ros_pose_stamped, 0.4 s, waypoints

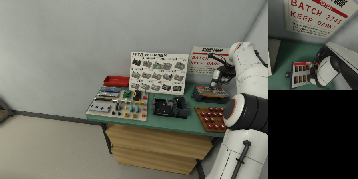R 765 -163 91, -14 16 -98, 90 -39 -19, 8, tips 24 46 154, 25 86 157, 9 64 89, -14 61 79, -31 59 72. Base. Camera 26 180 535, 77 22 -60, 28 -96 0
pose: {position: {x: 0.7655, y: -0.1626, z: 0.0906}, orientation: {x: -0.834, y: -0.542, z: 0.017, w: 0.105}}
gripper: {position: 0.0076}
thumb: {thumb_x: 0.0242, thumb_y: 0.0460, thumb_z: 0.1544}
index: {index_x: 0.0250, index_y: 0.0858, index_z: 0.1570}
middle: {middle_x: 0.0094, middle_y: 0.0638, middle_z: 0.0885}
ring: {ring_x: -0.0143, ring_y: 0.0611, ring_z: 0.0795}
little: {little_x: -0.0310, little_y: 0.0591, little_z: 0.0723}
base: {forward: 0.0000, left: 0.0000, turn_left: 0.000}

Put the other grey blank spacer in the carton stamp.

pose: {position: {x: 0.7663, y: -0.1638, z: 0.0874}, orientation: {x: -0.838, y: -0.535, z: 0.008, w: 0.103}}
gripper: {position: 0.0000}
thumb: {thumb_x: 0.0251, thumb_y: 0.0502, thumb_z: 0.1530}
index: {index_x: 0.0259, index_y: 0.0823, index_z: 0.1546}
middle: {middle_x: 0.0094, middle_y: 0.0629, middle_z: 0.0891}
ring: {ring_x: -0.0145, ring_y: 0.0616, ring_z: 0.0791}
little: {little_x: -0.0304, little_y: 0.0591, little_z: 0.0724}
